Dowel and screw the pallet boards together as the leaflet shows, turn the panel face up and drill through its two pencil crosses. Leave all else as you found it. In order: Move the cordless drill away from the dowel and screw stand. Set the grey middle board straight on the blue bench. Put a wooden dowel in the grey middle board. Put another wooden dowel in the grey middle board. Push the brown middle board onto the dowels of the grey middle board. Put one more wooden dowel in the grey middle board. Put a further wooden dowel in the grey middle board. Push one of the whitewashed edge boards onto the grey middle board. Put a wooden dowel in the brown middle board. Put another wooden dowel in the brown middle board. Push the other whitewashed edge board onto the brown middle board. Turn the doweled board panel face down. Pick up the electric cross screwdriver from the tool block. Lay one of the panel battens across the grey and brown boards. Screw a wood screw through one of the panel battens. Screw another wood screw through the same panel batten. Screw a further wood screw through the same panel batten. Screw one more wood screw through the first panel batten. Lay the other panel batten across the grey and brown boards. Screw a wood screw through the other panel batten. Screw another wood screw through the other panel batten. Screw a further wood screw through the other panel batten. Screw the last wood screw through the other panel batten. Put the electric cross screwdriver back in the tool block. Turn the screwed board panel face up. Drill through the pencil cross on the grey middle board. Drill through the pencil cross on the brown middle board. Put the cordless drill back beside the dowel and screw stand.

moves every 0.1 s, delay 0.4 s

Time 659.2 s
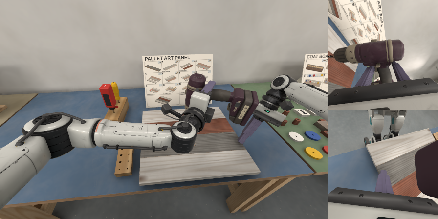C540 R580616336459587471415476548000e609550281 L543566359550505587502400505059e435558299 E500540

hold
hold
hold
hold
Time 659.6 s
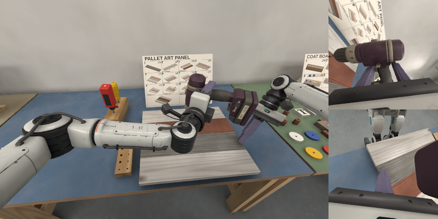C540 R580616336459587471415476548000e609550281 L543566359550505587502400505059e435558299 E500540

hold
hold
hold
hold
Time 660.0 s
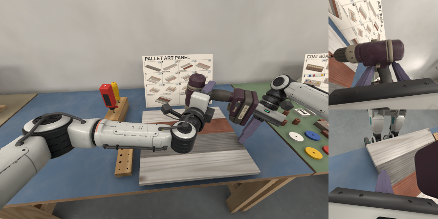C540 R580616336459587471415476548000e609550281 L543566359550505587502400505059e435558299 E500540

hold
hold
hold
hold
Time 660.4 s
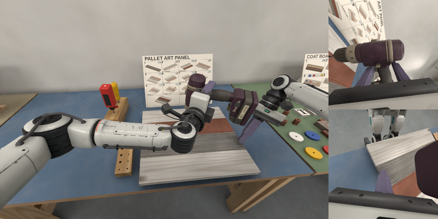C540 R580616336459587471415476548000e609550281 L543566359550505587502400505059e435558299 E500540

hold
hold
L499487499
L500478499
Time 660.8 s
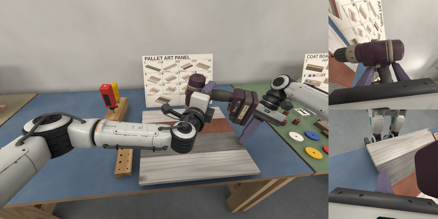C540 R580616336459587471415476548000e609550281 L543566359550505587502400505059e435558299 E500540

L500472499
R500502499 L499473499
R500496499 L492471500499499500500
R500488499500500500540 L483468500499497501500
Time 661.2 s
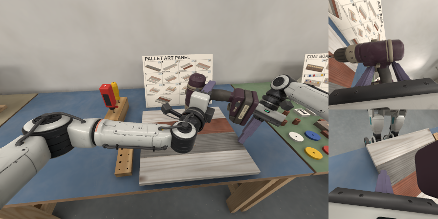C540 R580616336459587471415476548000e609550281 L543565359550505586502400505059e434557299 E500540

R500479499500500500540 L466478499499494504500e480481501
R500476497500501500540 L453493498498493506500e471484498
R501483486501501500540 L445502500497491508500e467487496
R502491473501500500540 L444501499497491508500e468488494
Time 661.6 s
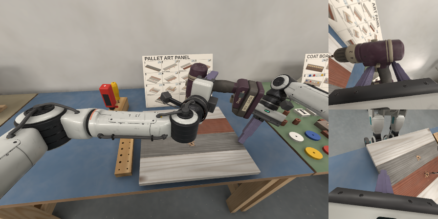C540 R580616336459587471415477548000e609550281 L543556359550507587503400506059e433551300 E500540

R501495461500500500540 L446501498497491508500e469490492
R498495458499500500530 L445500498497490508500e470490492
R498498472e516499478 L444502499496490508500e470490489
L444503499496491508500e470490488
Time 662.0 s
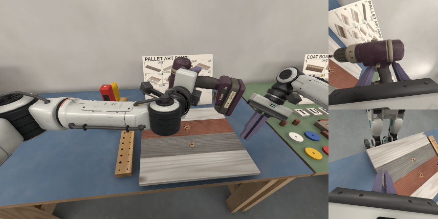C540 R580609335459587471416476549008e613548277 L527552358541515590513401511059e422544299 E500540

R499498499 L444498499498491508500e471490486
L444502497497490509500e472493486
Re499497502 L444500498497490509500e474492484
Re500499501 L444502498496490509500e473492482
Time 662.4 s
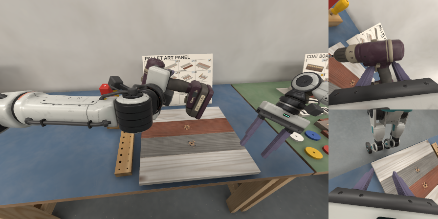C540 R580606319460587471416477549070e624546264 L499555357524528593528406522059e408539296 E500540

L443501498497491509500e474492480
L447500497497491508500e476496481
Re500503499 L467497497498494505500e487497489
L490497498e495498496
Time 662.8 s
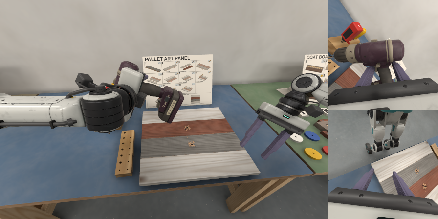C540 R580607318460587471416477549070e624546264 L478558356508535593537412529059e396536289 E500540

Le500499500
hold
hold
hold
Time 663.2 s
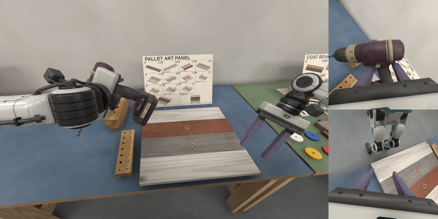C540 R581606319460587471416477549070e624546265 L454560356491541591544420540059e387533282 E500540

L500495499501500500500 B500500498
B498500492
B495500483
B492500475
